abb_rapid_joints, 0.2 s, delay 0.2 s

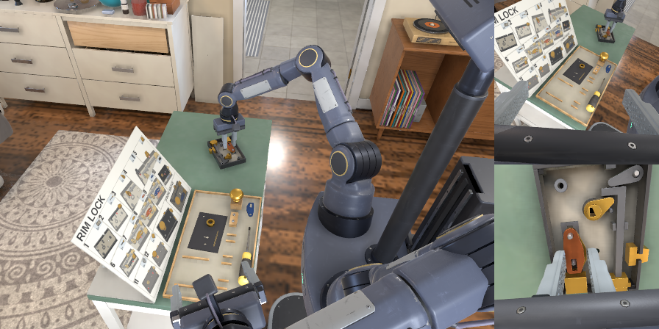R joints 57 48 38 79 -53 60 55, 468 -496 28, 0 0 -100, 86 51 0, 25. L joints 15 -5 -17 100 40 88 81, 370 276 391, 32 -80 -50, -89 -43 11, 110. Torso joints 565. Base. Camera 290 564 948, 7 -72 -69, -99 -12 3
T_ROB_R: MoveAbsJ [57.4,48.1,38.3,78.9,-53.1,60.2,55.3], vmax, fine, tool0;
T_ROB_R: g_MoveTo 25.0;
T_ROB_L: MoveAbsJ [15.3,-4.9,-16.9,99.6,40.3,88.3,80.9], vmax, fine, tool0;
T_ROB_L: g_MoveTo 110.0;
Set_torso [565.5];
Set_base [0.0,0.0,0.0];

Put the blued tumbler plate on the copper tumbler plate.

T_ROB_R: MoveAbsJ [58.1,47.8,39.8,79.0,-53.6,61.3,55.5], vmax, fine, tool0;
T_ROB_L: MoveAbsJ [15.3,-4.9,-16.9,99.7,40.3,88.2,80.8], vmax, fine, tool0;
Set_base [0.0,-0.1,0.0];
